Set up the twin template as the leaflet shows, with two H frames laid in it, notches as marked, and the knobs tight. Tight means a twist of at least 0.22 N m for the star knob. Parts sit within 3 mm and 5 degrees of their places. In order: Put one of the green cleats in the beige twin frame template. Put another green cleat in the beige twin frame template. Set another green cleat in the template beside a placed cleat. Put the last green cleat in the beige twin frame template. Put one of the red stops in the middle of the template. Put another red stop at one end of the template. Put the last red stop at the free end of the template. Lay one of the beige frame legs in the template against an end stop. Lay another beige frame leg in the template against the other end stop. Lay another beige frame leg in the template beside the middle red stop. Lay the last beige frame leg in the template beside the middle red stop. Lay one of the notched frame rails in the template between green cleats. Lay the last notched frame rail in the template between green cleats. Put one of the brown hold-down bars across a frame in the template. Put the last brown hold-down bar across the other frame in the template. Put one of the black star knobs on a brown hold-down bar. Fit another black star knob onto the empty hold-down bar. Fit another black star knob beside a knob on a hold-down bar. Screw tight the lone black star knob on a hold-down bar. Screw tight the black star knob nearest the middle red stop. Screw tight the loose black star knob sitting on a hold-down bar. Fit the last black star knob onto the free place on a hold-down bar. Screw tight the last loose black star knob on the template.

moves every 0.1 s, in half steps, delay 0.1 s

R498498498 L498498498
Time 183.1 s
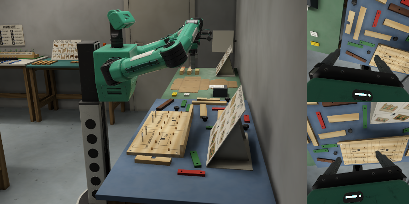C517 R550593704499600500493500400110e520562619 L566596797500600500493500400110e523580870

R498494498 L498494498
R498486498e502490502 L498486498e502488498
R498474498e502476502 L496472499e502474498
R496462499e502464500 L496460499e502464498
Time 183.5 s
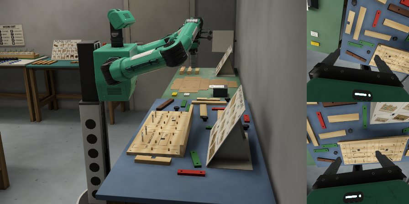C517 R550591704499600500493500400110e520561619 L566594797500600500493500400110e524579870

R496452499e502458502 L496452499e504458497
R498442500e503452504 L498442498e503452495
R498444500e501454504 L498444498e503452495
R498458498e502462502 L498458500e504460497
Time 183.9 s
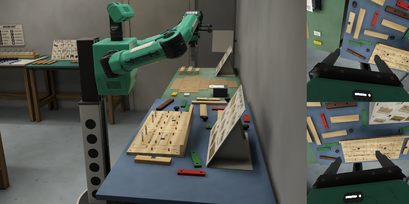C517 R550581704499600500493500400110e520552619 L566583797500600500493500400110e524570870

R496460499e502462500 L498460500e504462497
R498456498e502458500 L498454498e504458497
R498452498e502456502 L496450499e504454497
R496454499e502456502 L496452499e502454498
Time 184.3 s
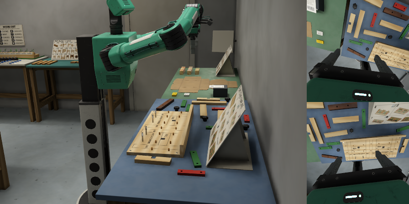C517 R550572704499600500493500400110e520543619 L566574797500600500493500400110e524561869

R496452501e502456502 L498452498e502454498
R498454500e502458502 L498454498e502456498
R498456498e502460502 L498456498e504458497
R498456498e502458500 L498456498e502458498
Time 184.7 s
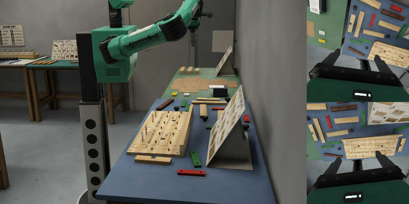C517 R550562704499600500493500400110e520533619 L566565797500600500493500400110e524551869

R498452498e502456500 L498452498e504456497
R496456499e502458500 L496456499e502458498
R496466499e502464500 L496466499e500462500
R498480498e502476500 L496478501e500476500
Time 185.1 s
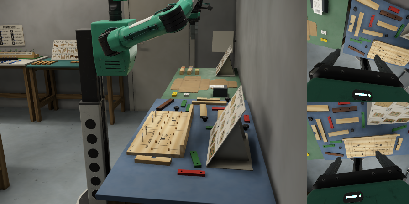C517 R550553704499600500493500400110e520524619 L566556797500600500493500400110e524542869

hold
hold
hold
hold
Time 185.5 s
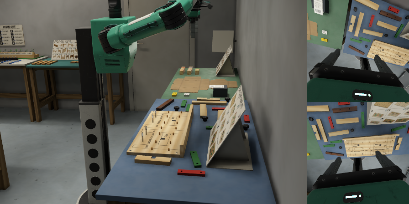C517 R550552704499600500493499400110e520521619 L566554798500600500493500400110e523539870

hold
B500498500
B500490497
B500477494
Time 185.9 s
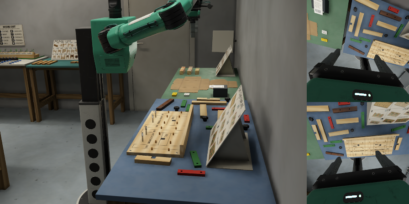C517 R550552703499600499493499400110e520520619 L565554797500600500493500400110e523539870

L498496488 B500463490
B499450487
B499442484
B499438483
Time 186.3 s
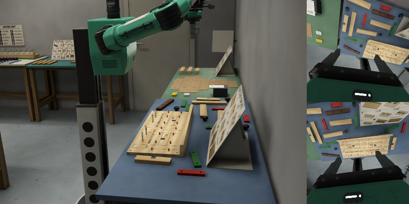C517 R547552682499600499489499401110e515521602 L566554776499600500490500401110e526538852

B499441483
B499445485
B499452487
B500464490
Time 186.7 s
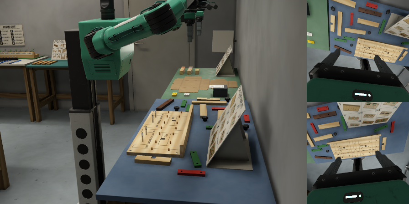C517 R541552652499600500485500401110e506520574 L565554744500600500485500401110e528539823

B500479494
hold
hold
hold
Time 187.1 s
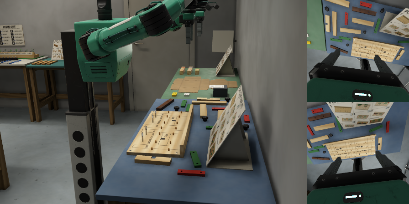C517 R540552642499600500483500401110e502520562 L564554734500600501484500401110e529539811

hold
hold
hold
hold
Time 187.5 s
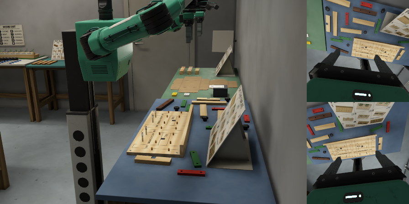C517 R540552644499600500483499401110e502520562 L564554736500600500484500401110e529539812

hold
hold
R499498504500506500460e501494504 L497502505500502500460
R503498506500516500460e497478506 L495508507500506500460e491494509
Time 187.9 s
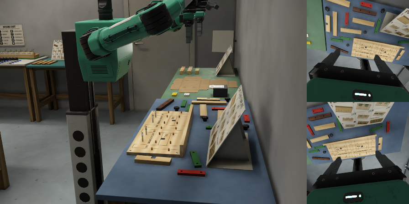C517 R540552644499600500483500401110e502520562 L564554736500600500484500401110e529539811

R510500515500536500460e498466516 L489524522500516500460e474488528
R516506524500558498460e508468525 L483542539500528500462e454488547
R519518536498572498476e517482532 L478574562500540500500e440504565
R524532539498582500500e523490535 L476606576500550500500e427530571
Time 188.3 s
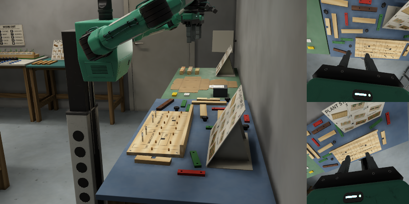C517 R543553647499600499453499412046e502514565 L562561741500600500469500405047e524537818

R526560541500586500500e527502535 L475640584498556500500e419556572
R528584539500586498500e531514532 L476664586498560500500e413564569
R527614535500586498500e539540531 L474680585500560498500e409556559
R525638535500586498500e545560532 L472692585500562498500e414546548
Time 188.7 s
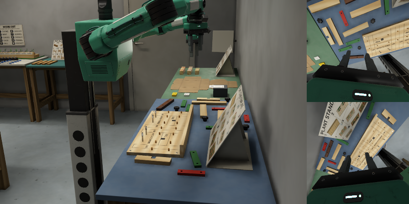C517 R549567656499600498410498456046e507514572 L558593760499600500433499425047e506546833

R525658535499586496500e548568540 L472694585500562498500
R525670537499586496500e547572544 L474692585500560498500
R525682537499588496500e548584552 L472688587500560498500
R525682537499586496500e544592554 L474674586500560498500
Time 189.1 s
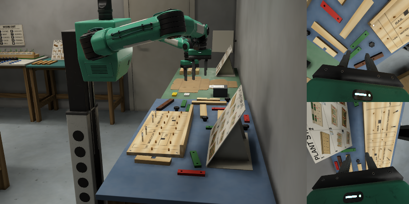C517 R555601664499600497402499517046e517527580 L552634778500600500408499462047e490554841

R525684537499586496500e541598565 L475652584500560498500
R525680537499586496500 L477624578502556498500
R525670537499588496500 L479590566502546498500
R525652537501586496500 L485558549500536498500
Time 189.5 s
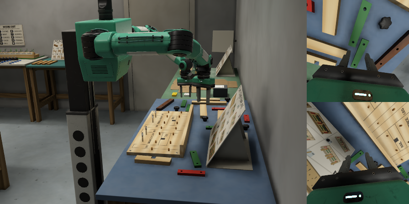C517 R561640672498600496431501572046e525547593 L546665796499600500400499503047e485558843

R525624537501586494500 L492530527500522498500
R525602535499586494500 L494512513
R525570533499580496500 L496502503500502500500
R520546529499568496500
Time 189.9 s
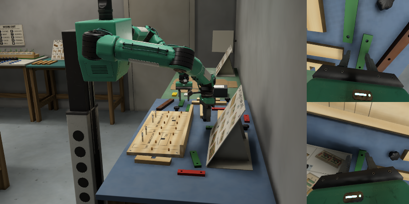C517 R567665680498600496486504599046e528566607 L545671801500600500401500516047e484559843

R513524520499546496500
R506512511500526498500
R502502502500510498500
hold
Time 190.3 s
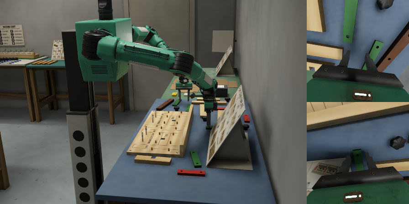C517 R569670684499600496516504599046e528572614 L545671802500600499401500516047e484559843

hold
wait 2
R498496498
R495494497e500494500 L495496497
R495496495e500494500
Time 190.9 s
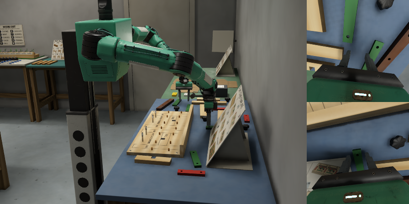C517 R570670684499600496516504599046e528572614 L545671801500600499401500516047e484559843

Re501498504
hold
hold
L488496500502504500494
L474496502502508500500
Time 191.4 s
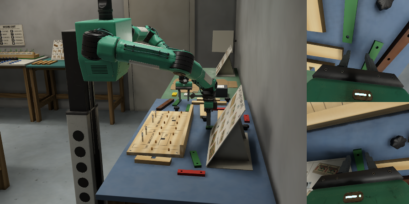C517 R569670683499600496516504599046e528571614 L545671801500600499401500516047e484559843

L449498507500514498500
L433498511500518498500
L441496510500516500500
L462498505500510500500
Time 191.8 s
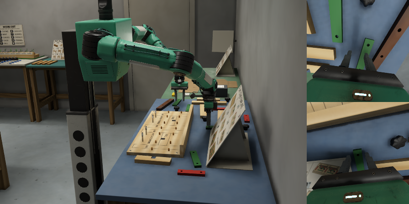C517 R569670683499600496516504599046e528571614 L536671803500600500403500526041e477556845

L484498500
hold
hold
hold
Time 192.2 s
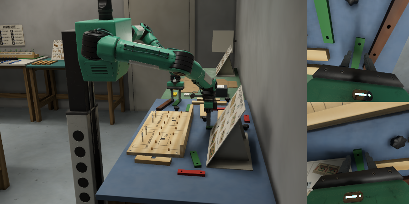C517 R569670683499600496516504599046e528571614 L531671804500600500405500530041e474555846

R500500500496502501494 L496508501
R504502499492502501500 L496520501
R504508499 L498528500
R502514498 L498528498
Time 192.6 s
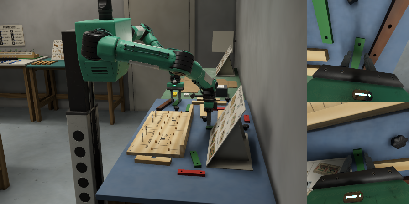C517 R570670684498600493517507598040e528572616 L531673804500600500405500530041e475555846

R497522494 L498516498
R495524495
R495516497 L498498498
hold
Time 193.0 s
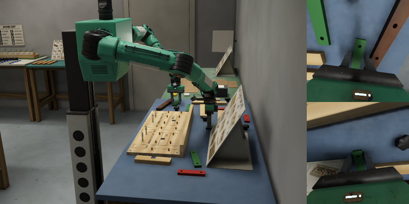C517 R570675683498600492517508598040e527574618 L531677804500600500405500530041e478557845

hold
R498498498500500500476 L498498498500500500476
hold
R498498498
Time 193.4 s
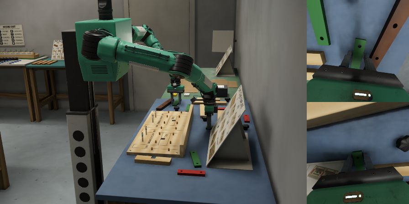C517 R570676683498600492517508598030e527575618 L531677804500600500405500530037e478557845

hold
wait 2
R498490498 L498490498
R498480498 L497482496
R498460498 L494468485
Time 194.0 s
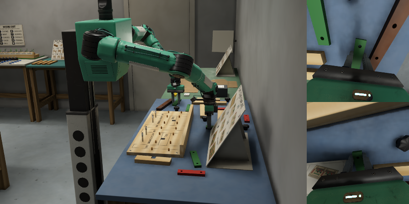C517 R570675683498600492517508598029e527575618 L531676804500600500405500530029e478557845

R494446499 L489458465
R479436497500494500500 L484454430502498500500
R459434494500484500500 L478458398500496500500
R426440490502468500500 L475470376500494500500
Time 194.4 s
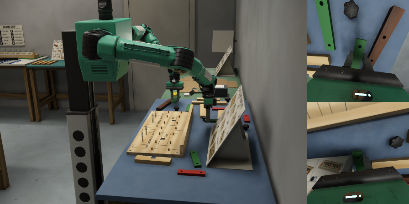C517 R567664683499600492514508599029e529568614 L529668794500600500404500529029e476556846

R397452484502454502500 L472484371
R379470473502444502500 L471494367500496502500e586546464
R374486463502440502500 L471498367500494502500
R376498453502440502500e486478445 L471498367500494500500
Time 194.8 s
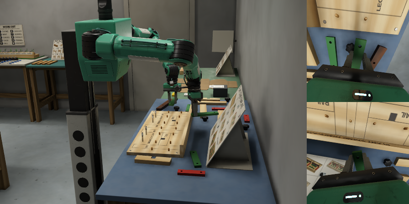C517 R546655679502600494480506598029e528558603 L523665767500600500403500525029e488563841

R379502442500438502500e484478446 L469498365500496500500
R388500433500436500500e482476442 L471498367500496500500
R394500424500436500500e479474440 L471500369500496500500
R401502413500436500500e472480431 L471500369500494500500e587574399
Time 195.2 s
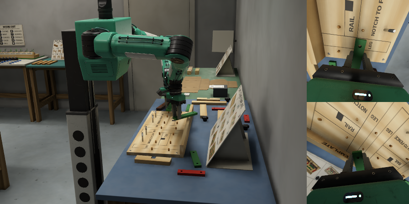C517 R522655666504600496439506579029e524553590 L518666739500600500402500522029e508576827

R408506404498438500500e452510404 L472498371e581564388
R417518395498440498500e426554375 L475500376500496500500e567558386
R426532389498442498500e397578359 L476502390500496500500e550554396
R441536395498448498500e385570371 L481500426e530534429
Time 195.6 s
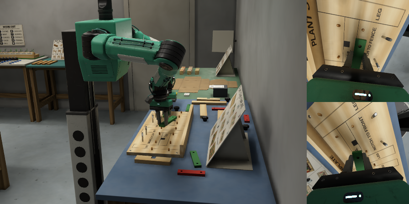C517 R504658646506600498411507544029e514556570 L513666712500600500402500518029e525590804

R451536408498456498500e384556393 L488500461498498500500
R469526440498470498500e413534427
R484514470498484498500e453516464 L498498500
R495506491e484506488
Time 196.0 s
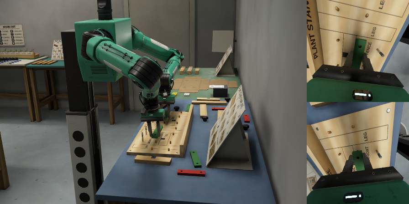C517 R496664629508600499402508518029e491568548 L511666704500600500401500517029e529595794

R500502498500498500500
hold
R498498500 L498498500
hold
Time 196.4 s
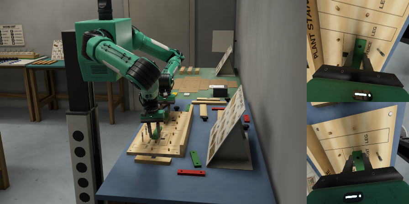C517 R496665629508600499402508517029e489568546 L511666704500600500401500517029e529595794

hold
R498498502 L498500502
R499500504 L499500504
hold
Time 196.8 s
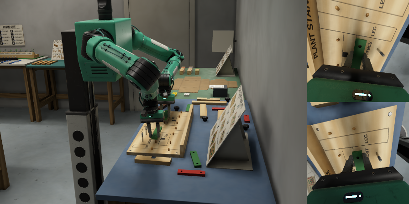C517 R496665629508600499402508517029e489568546 L511666705500600500401500517029e529595794

hold
hold
R498500500 L498502500
R500504500e494510499 L496506501
R500508500e487518496 L496510503
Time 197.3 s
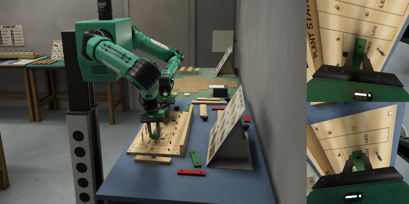C517 R496665629508600499402508517029e489569547 L511666705500600500401500517029e529595795

R500508500e487518496 L496510503
R500508500e490516497 L496510503
R500510500 L496510501
R500510500 L496510501
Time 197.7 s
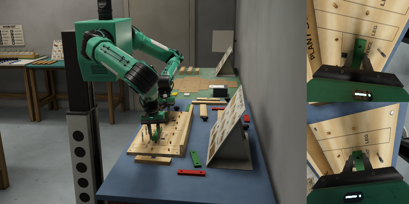C517 R496667629508600499402508517029e487572546 L511669705500600500401500517029e528596795

R498510500 L498510500
R498510500 L498510500
R496510501 L498510500
R496508501 L498510500
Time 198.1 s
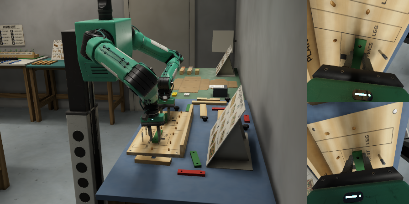C517 R496670629508600499402508517029e487574546 L510671705500600500401500517029e528597794

R498506500 L498508502
R498504500498500500514 L498504502500500500514
R498502500498500500511 L498502500500500500511
R498500502500500500500
